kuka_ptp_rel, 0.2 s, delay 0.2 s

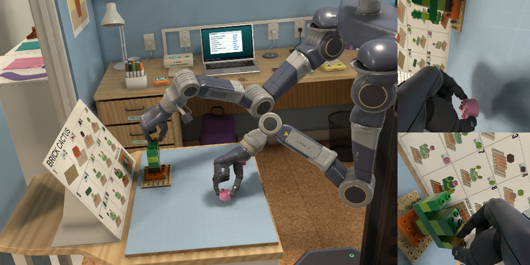R joints -16 61 -16 54 -12 -81 4, 680 -43 963, 8 -38 -92, 97 26 -2, 6, tips 15 30 124, 16 56 126, 6 45 63, -10 43 56, -22 42 51. L joints -27 7 0 112 -35 -80 -12, 470 163 880, 20 58 -79, -95 32 -1, 16, tips 15 -25 124, 15 -66 125, 7 -45 62, -10 -42 56, -22 -42 51. Torso joints 570. Base. Camera 518 1197 1606, 1 -89 -45, -100 3 -8

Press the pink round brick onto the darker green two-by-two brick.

R: PTP_REL {A1 0.74, A2 1.61, A3 0.48, A4 1.45, A5 0.63, A6 -2.48, A7 -1.83}
R: GRIP(15.2)
R: SET_thumb({thumb_x -0.1, thumb_y -6.5, thumb_z 0.1})
R: SET_index({index_x -1.0, index_y 8.2, index_z 0.0})
R: SET_middle({middle_x 0.0, middle_y -1.0, middle_z 1.5})
R: SET_ring({ring_x 0.1, ring_y -1.1, ring_z 2.1})
R: SET_little({little_x 0.1, little_y -0.3, little_z 1.4})
L: PTP_REL {A1 1.55, A2 4.91, A3 0.23, A4 -1.93, A5 7.07, A6 0.74, A7 -8.83}
L: GRIP(0.4)
